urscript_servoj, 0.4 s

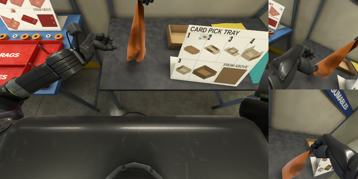R joints 126 10 -99 100 75 -103 119, 479 -19 387, 29 -5 -96, 78 -57 27, 0, tips 15 52 121, 23 54 127, 4 51 127, -13 47 122, -27 49 109. L joints 40 54 -48 144 17 -68 127, 420 102 249, 41 -77 -49, -88 -47 0, 30, tips 15 -24 124, 21 -69 125, 4 -70 125, -13 -70 122, -28 -71 110. Torso joints 325. Base. Head 0 66. Camera 60 2 572, 39 0 -92, 0 -100 0
servoj([2.2027, 0.1821, -1.7298, 1.7384, 1.3015, -1.8046, 2.0728]) # right
rq_move(255) # right
set_thumb([0.015, 0.052, 0.121]) # right
set_index([0.023, 0.054, 0.127]) # right
set_middle([0.004, 0.051, 0.127]) # right
set_ring([-0.013, 0.047, 0.122]) # right
set_little([-0.027, 0.049, 0.109]) # right
servoj([0.6991, 0.9488, -0.8374, 2.5114, 0.2977, -1.1889, 2.2151]) # left
rq_move(175) # left
set_thumb([0.015, -0.024, 0.124]) # left
set_index([0.021, -0.069, 0.125]) # left
set_middle([0.004, -0.070, 0.125]) # left
set_ring([-0.013, -0.070, 0.122]) # left
set_little([-0.028, -0.071, 0.110]) # left
set_torso([0.325])
set_base([0.000, 0.000, 0.0000])
set_head([0.0008, 1.1519])

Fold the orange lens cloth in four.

servoj([2.2230, 0.1161, -1.7709, 1.6311, 1.3622, -1.8254, 1.8839]) # right
set_thumb([0.021, 0.082, 0.101]) # right
set_index([0.018, 0.025, 0.112]) # right
set_middle([0.005, 0.036, 0.118]) # right
set_little([-0.027, 0.050, 0.109]) # right
servoj([0.6363, 1.0442, -0.8356, 2.4468, 0.3347, -0.9502, 2.1634]) # left
rq_move(170) # left
set_index([0.021, -0.070, 0.125]) # left
set_ring([-0.013, -0.071, 0.122]) # left
set_little([-0.028, -0.072, 0.110]) # left
set_torso([0.326])
set_base([0.000, 0.000, 0.0001])
